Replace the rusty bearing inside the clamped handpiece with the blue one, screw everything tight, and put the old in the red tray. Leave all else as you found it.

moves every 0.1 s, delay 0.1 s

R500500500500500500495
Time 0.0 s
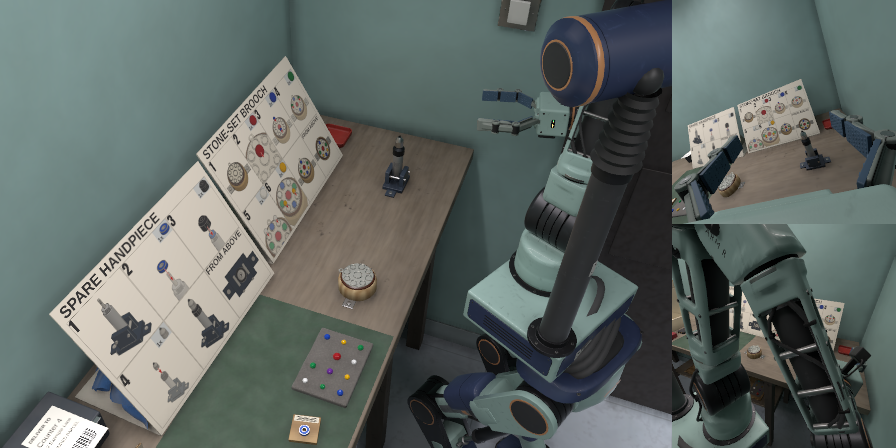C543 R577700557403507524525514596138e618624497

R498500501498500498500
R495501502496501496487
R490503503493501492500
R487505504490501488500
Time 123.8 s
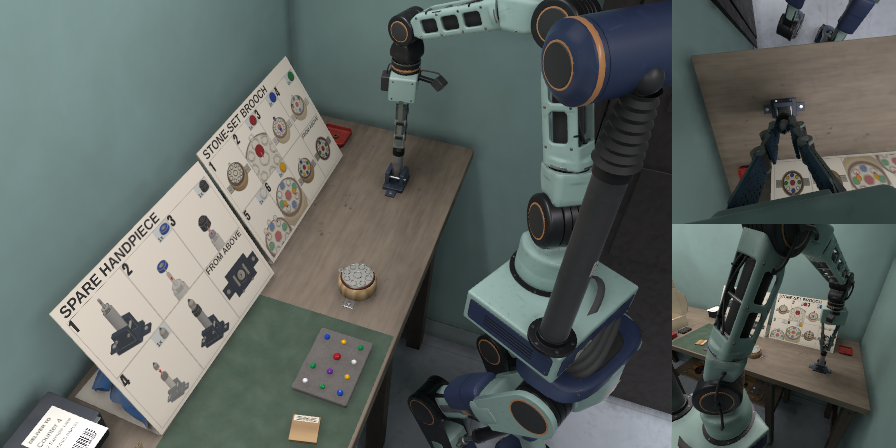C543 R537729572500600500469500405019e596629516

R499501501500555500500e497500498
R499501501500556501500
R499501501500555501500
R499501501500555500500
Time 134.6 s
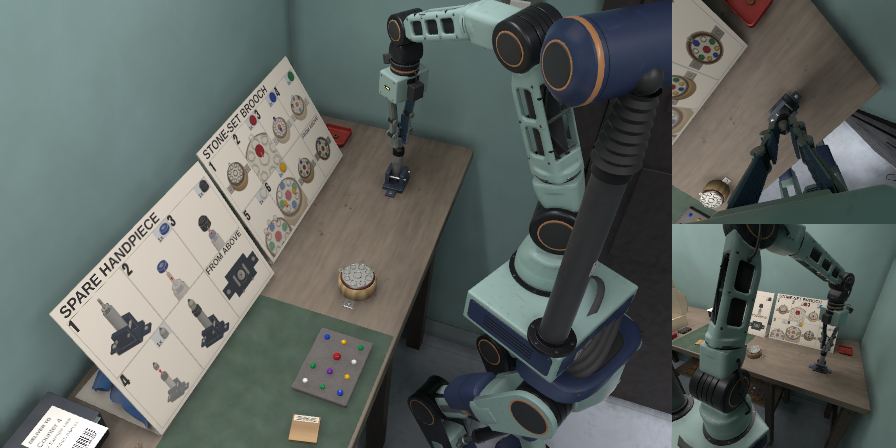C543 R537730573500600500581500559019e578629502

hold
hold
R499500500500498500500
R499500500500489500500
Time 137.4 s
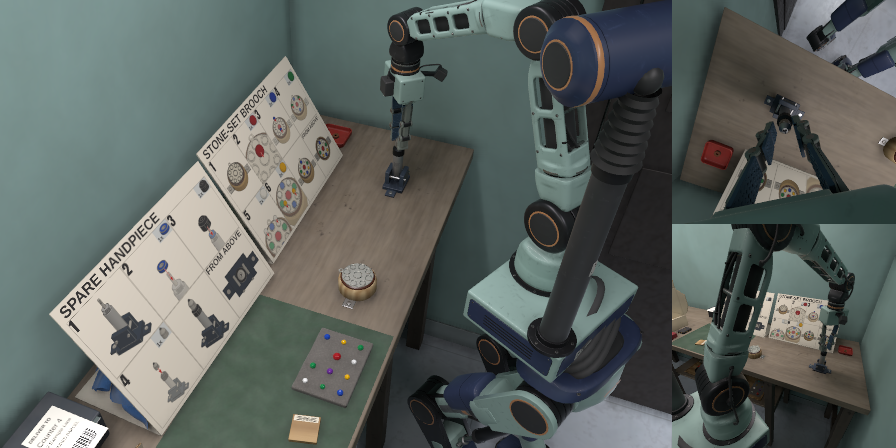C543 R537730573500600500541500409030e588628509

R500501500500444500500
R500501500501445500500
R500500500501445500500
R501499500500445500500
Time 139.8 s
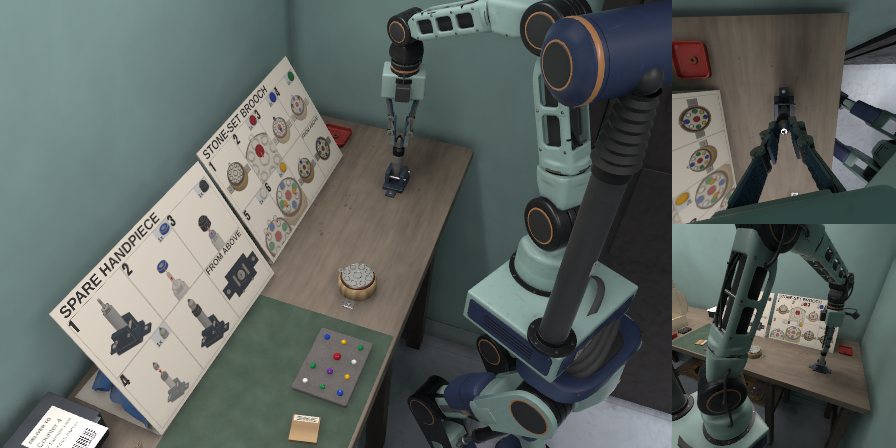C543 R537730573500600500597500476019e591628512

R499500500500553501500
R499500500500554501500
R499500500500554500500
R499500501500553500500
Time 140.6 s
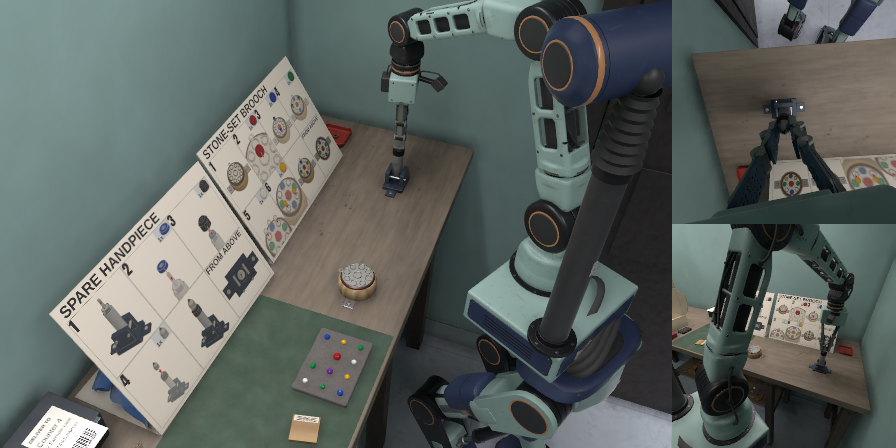C543 R537730572500600500471500404019e588628509

R499500501500554501500
R499500502500553501500
R499501502500553500500
R499501502500554500500
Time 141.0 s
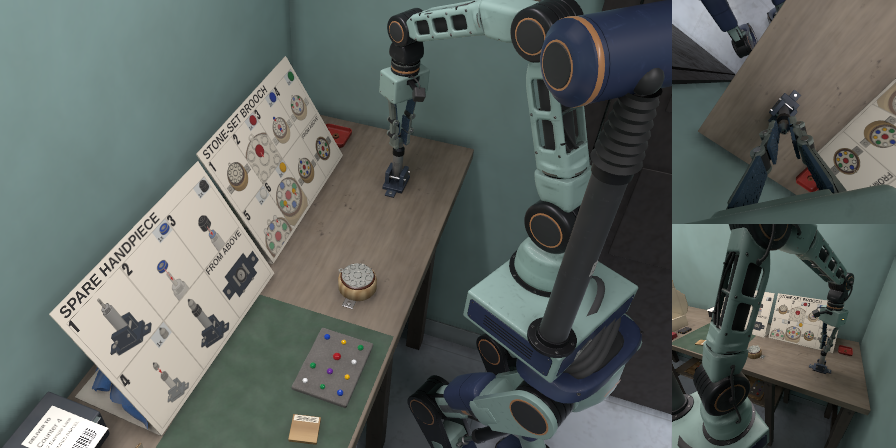C543 R537730572500600500411500455019e586628508

R499501502501555501500
R499501502501555500500
R500501502500554500500
R500501502500554500500
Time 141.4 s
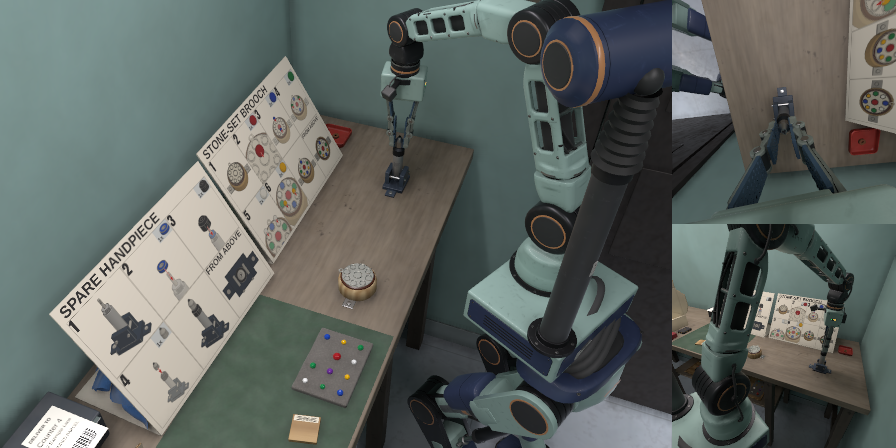C543 R537730572500600500406500533019e584628507

R500501502501554500500
R500501502501554500500
R500501502500554500500
R500501502501554500500
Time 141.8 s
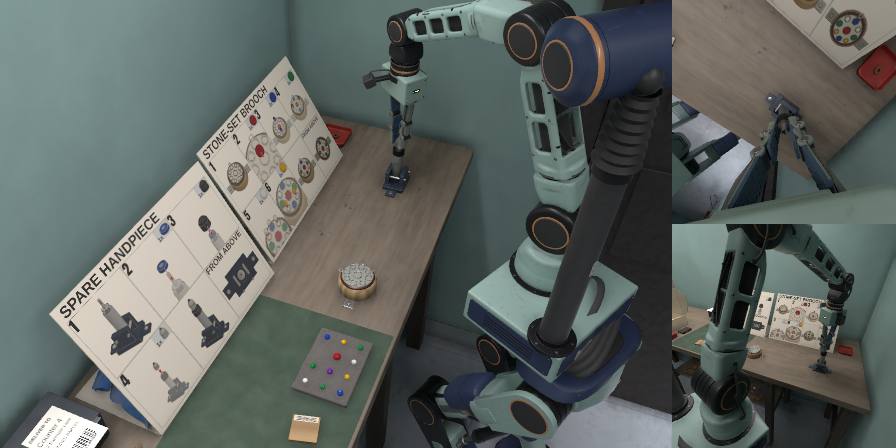C543 R537730572500600500459500591019e583629505

R500501501501554500500
R500501501500553500500
R500500501500549500500
R500500501500544500500
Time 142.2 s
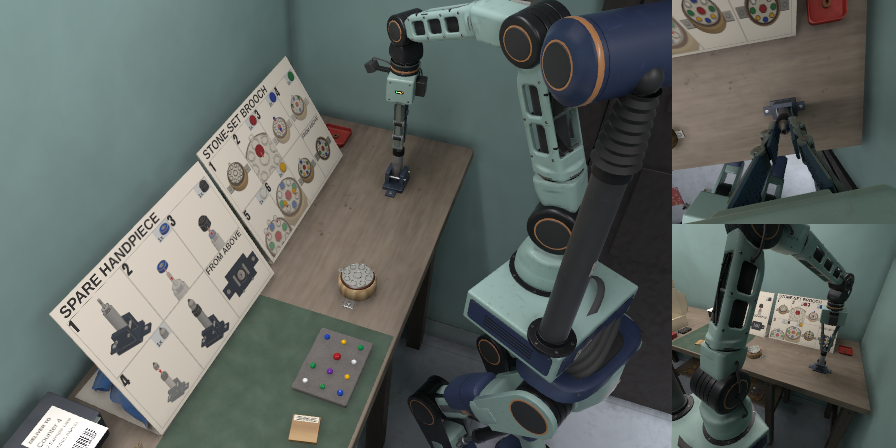C543 R537730572500600500537500593019e581629504

R501500501500533500500
R501501500500523500500e492501494
R501501500500518500500e479504486
R501501500501516499500e470508480
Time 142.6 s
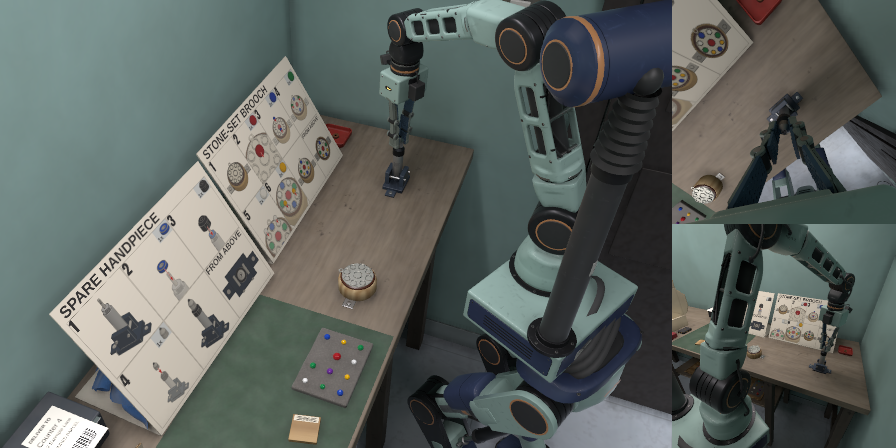C543 R537730573499600499578501563018e579629503

R500500500501515499500e469510480
R500500500500511499500e477508486
hold
hold
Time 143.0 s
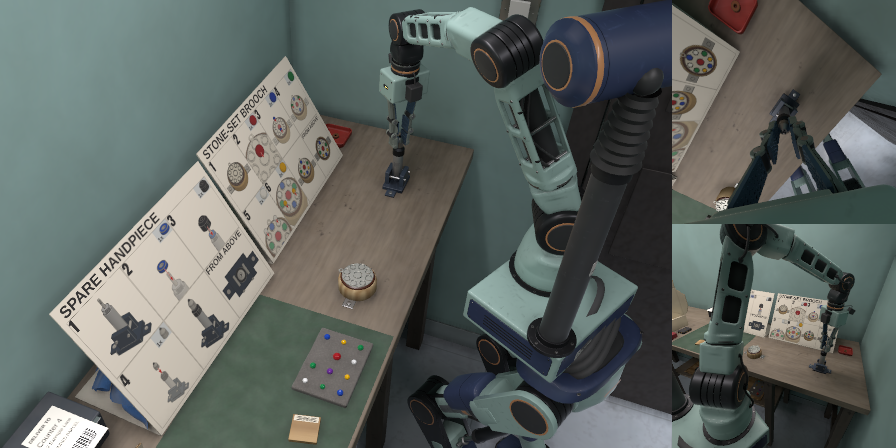C543 R537730573500600500589501546019e567632495

R500500500500501500515
hold
hold
R500500500
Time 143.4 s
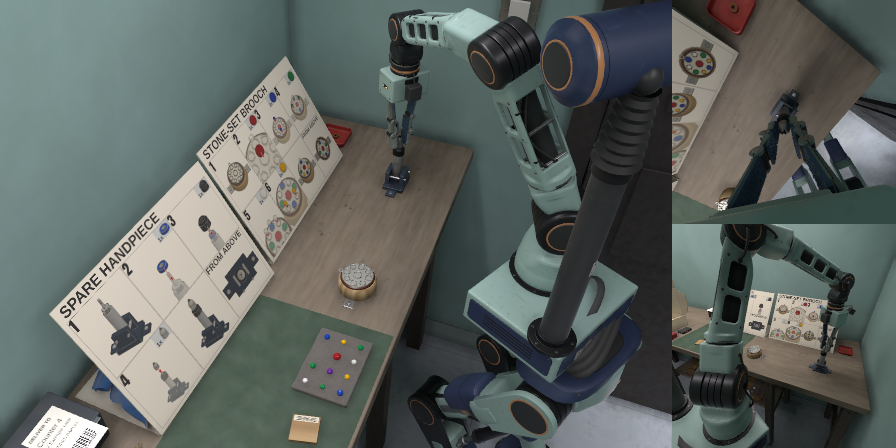C543 R537730573500600500589500545026e567633495

hold
R500494500500498500500e499500497
R500484500500495500503e499500493
R502473498501490502500e511494491
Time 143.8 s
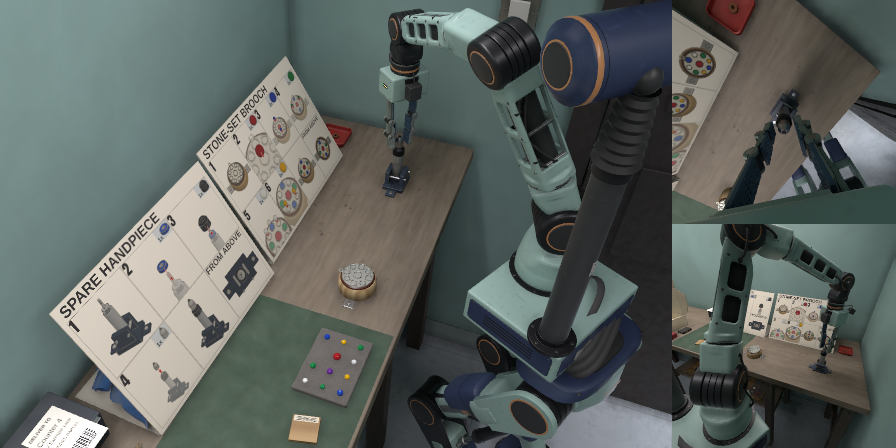C543 R537729573500600500589500546034e567633495

R505464494502485504509e531485491
R510466489503483508500
R514478485504485511500
R515489483504487513507
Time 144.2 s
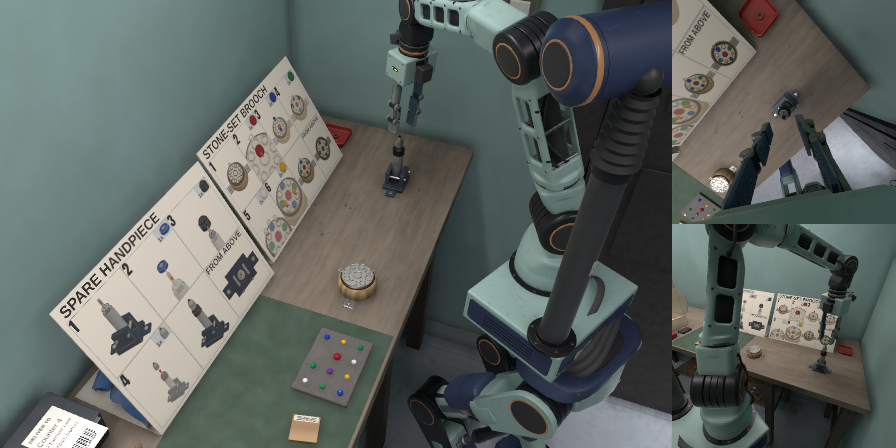C543 R539716570493600502578504563043e580627491

R514493483504487513500
R514493484504487512500
R514492483505488512506e577510502
R516490481508487514500e573516489
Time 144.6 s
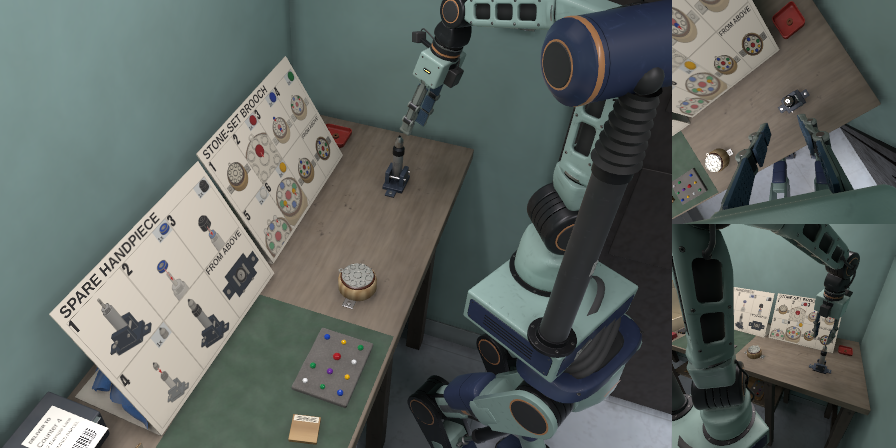C543 R545712563473596506562513577050e617624493

R518488478510485516507e571522478
R520488476511484517500e567527471
R520488476512484516506e564534471
R518489479512486514500e559540477
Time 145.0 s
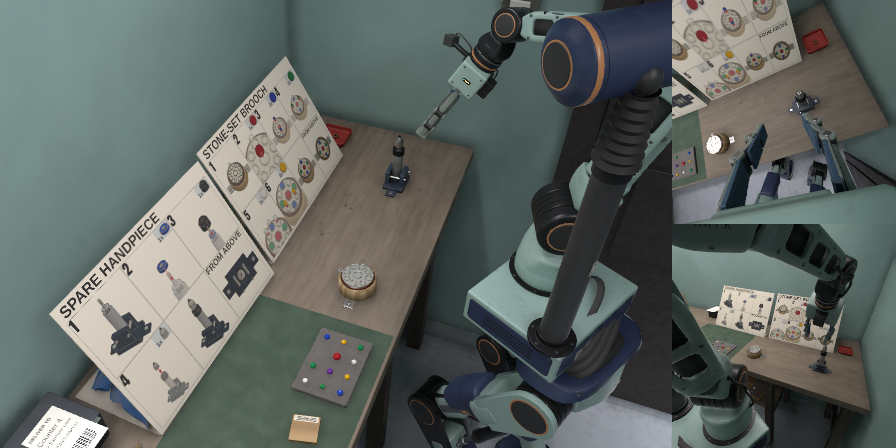C543 R553707554450586511541512591063e648633484

R516491481511488513500e553543482
R511493486508492510500e538535488
R507496491505495506500
R503498496
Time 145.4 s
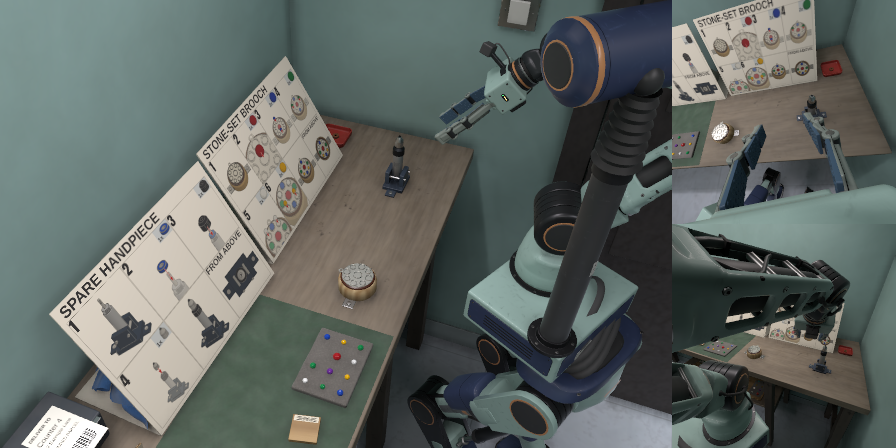C543 R559703546432572515523501597068e671650475

R501500499501499500503
hold
hold
hold
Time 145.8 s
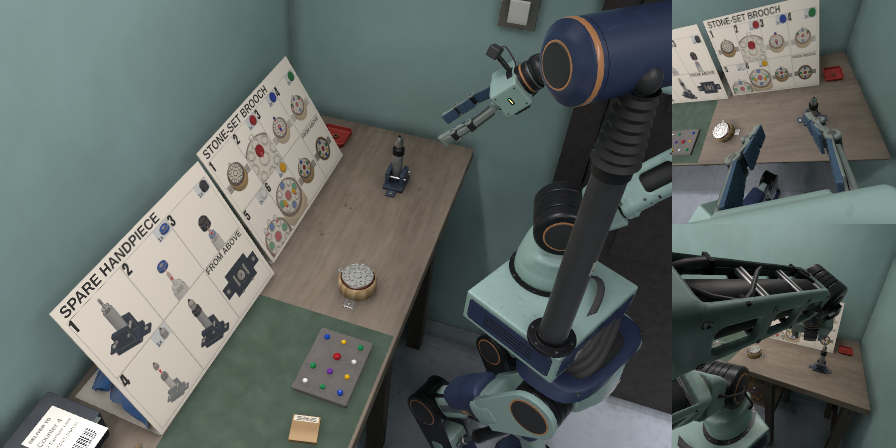C543 R560703544430570515521499598071e673653474

hold
hold
hold
hold
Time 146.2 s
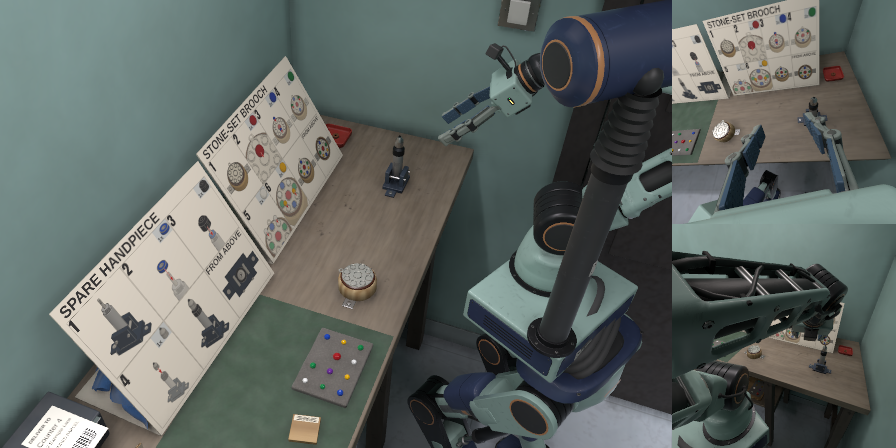C543 R560703544430570515521499598071e673653474

hold
hold
hold
hold
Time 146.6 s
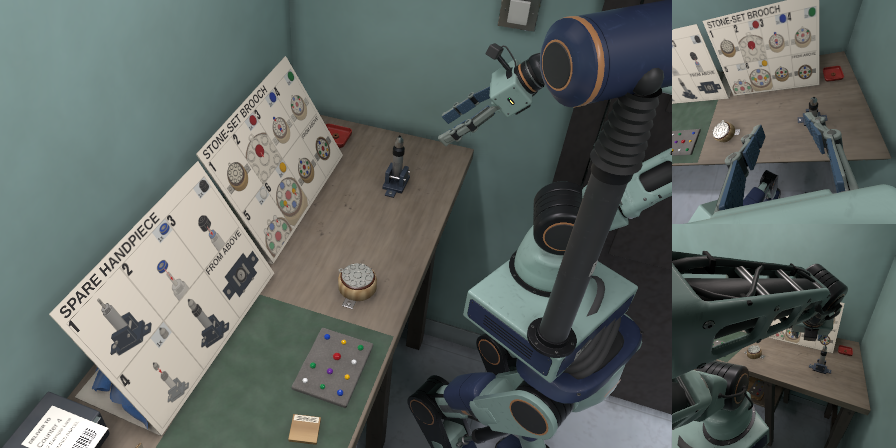C543 R560703544430570515521499598071e673653474

done
